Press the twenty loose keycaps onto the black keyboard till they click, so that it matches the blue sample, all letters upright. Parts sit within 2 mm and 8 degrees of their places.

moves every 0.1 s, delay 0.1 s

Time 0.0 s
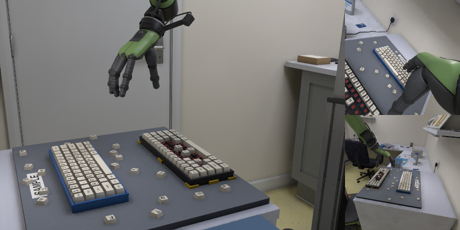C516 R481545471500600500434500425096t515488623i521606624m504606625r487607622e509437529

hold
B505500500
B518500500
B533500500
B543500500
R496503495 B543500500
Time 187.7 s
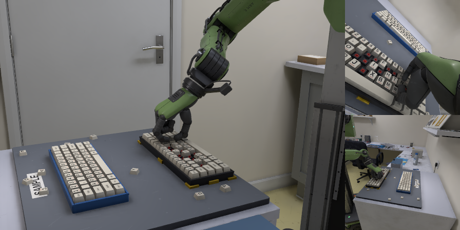C516 R500581476493599512409499459004t518532607i518558608m506543568r490541560e538515552

Rt500496500i499504500
Rt500495500i499505500
Ri499509500m500500502r500499503
Rt499499499i499508499m500500504r500499504
R501499500501500500500i499507499m500500505r500500504
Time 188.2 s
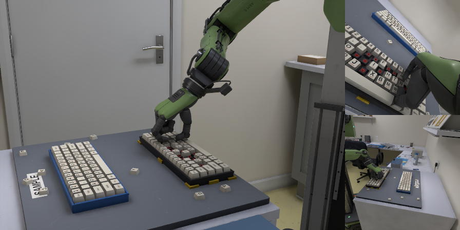C516 R500582476493599512409499459013t518526607i517566608m506543569r490540562e538515552

R504497501505504500500i500501500
R508494501510508499500i500498500r500500502
R509495502511508497500m500500501
R508497502509507496500i500498500
R507499502508506496500
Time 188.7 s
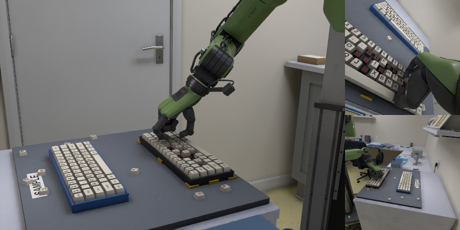C516 R504580477499597526405507470014t517527606i517568607m506543574r490540566e545527545

R508499502507505495500
R506500501505503497500
R502501500
R500503500500500500500
R500504500499499500500
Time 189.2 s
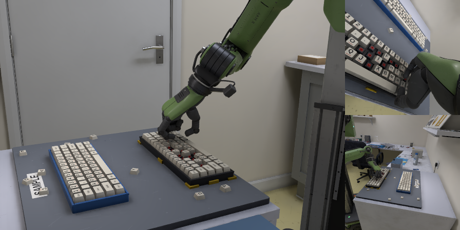C516 R506580478505594533404513475013t517527606i517567607m506543574r490540566e548533541

R500505501
R500506501
R500508501499499499500
R500509501i500501502
hold
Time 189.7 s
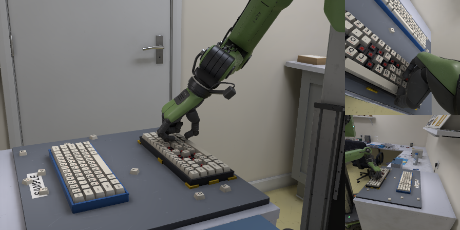C516 R506581478504595531404512473013t517527606i518566605m506543574r490540566e548532542

R501507502i499502504
hold
Ri499502505
Ri499503505
R499507503502500498500i499503505
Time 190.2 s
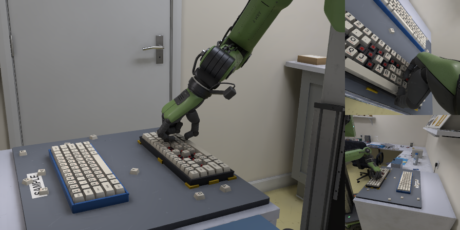C516 R506581478503595530404512473013t517527606i518566606m506543574r490540566e548531542

R498508504502501498500i499503505
R499508504502501498500
R500507503i498506506
R502508501501499498500
R504508500500499498500i498507506
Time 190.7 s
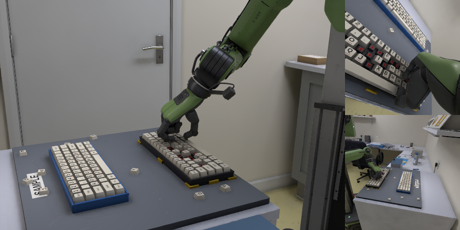C516 R505581478503595530404512473012t517527606i518565607m506543574r490540566e548531542

Ri498507506
R502508500i498506505
R500502500503501498500i499506505
R499496500504502499500
R494491499505503500500i499505503
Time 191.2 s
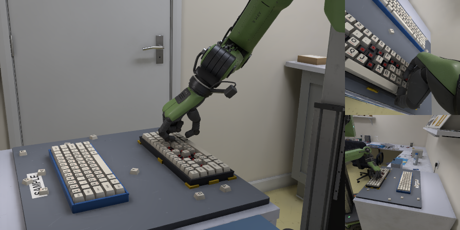C516 R506579478504595532404513475015t517527606i516571612m506543574r490540566e548532541

R491489498504504500500
R494492498503502500500i501497496
Ri501495495
R500499501
R500500501500501500500
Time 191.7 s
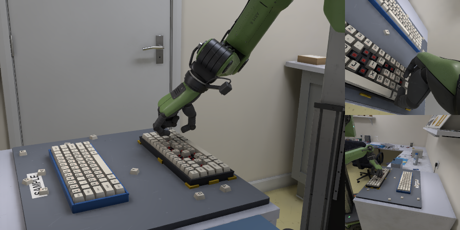C516 R504577478505593535403513478014t517527606i517568608m506543574r490540566e545534538

hold
R499500499499500500500
R501500498497498502500
R502500498495497503500
R504500497492495503500
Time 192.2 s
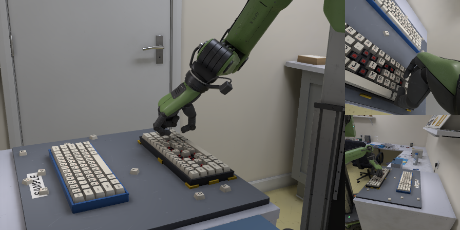C516 R504577477502595532403510476014t517527606i517568608m506543574r490540566e545532540

R505500495489494503500
R506500494487493503500
R506501493487492502500
R506503493487492500500
R505504494488493498500
